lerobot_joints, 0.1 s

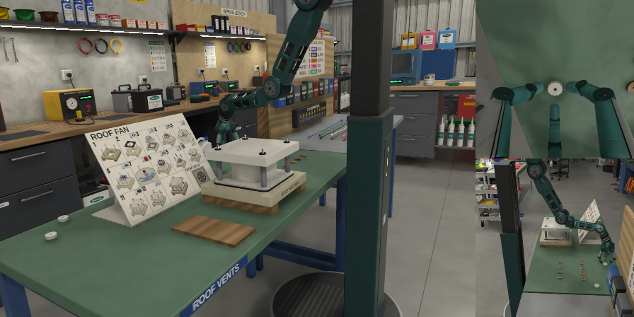R joints 10 22 61 -24 -49 -142, 547 -114 840, 0 0 -100, -79 61 0, 43, tips 0 -30 152, 26 15 152, -26 15 153. Torso joints 806. Base. Camera -348 1247 1233, 51 -82 -26, -86 -51 -6
{"j1.pos": 9.7, "j2.pos": 22.4, "j3.pos": 60.6, "j4.pos": -23.7, "j5.pos": -49.3, "j6.pos": -141.7, "grip.pos": 29, "thumb_x.pos": 0.0, "thumb_y.pos": -30.3, "thumb_z.pos": 152.1, "index_x.pos": 25.9, "index_y.pos": 14.9, "index_z.pos": 152.2, "middle_x.pos": -25.5, "middle_y.pos": 14.7, "middle_z.pos": 152.8, "t1.pos": 805.9, "forward.pos": 0.0, "left.pos": 0.0, "turn_left.pos": 0.0}

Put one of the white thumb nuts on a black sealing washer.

{"j1.pos": 9.7, "j2.pos": 23.5, "j3.pos": 54.9, "j4.pos": -25.5, "j5.pos": -45.0, "j6.pos": -139.0, "grip.pos": 29, "thumb_x.pos": 0.0, "thumb_y.pos": -30.0, "thumb_z.pos": 152.1, "index_x.pos": 26.3, "index_y.pos": 14.9, "index_z.pos": 152.3, "middle_x.pos": -25.9, "middle_y.pos": 14.7, "middle_z.pos": 152.9, "t1.pos": 805.9, "forward.pos": -0.1, "left.pos": 0.0, "turn_left.pos": 0.0}
